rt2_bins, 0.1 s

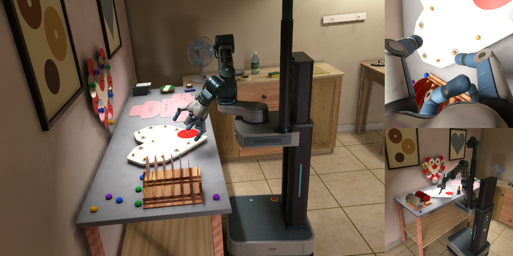R 421 221 141, 59 -5 -80, -69 49 -54, 130, tips 0 -75 158, 29 0 157, 0 74 157, 23 0 98. Base. Camera 240 1659 793, 9 -91 -41, -99 -6 -9

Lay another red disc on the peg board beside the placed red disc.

0 123 144 129 148 126 116 48 128 128 128 128 128 128 128 128 128 128 128 128 128 128 128
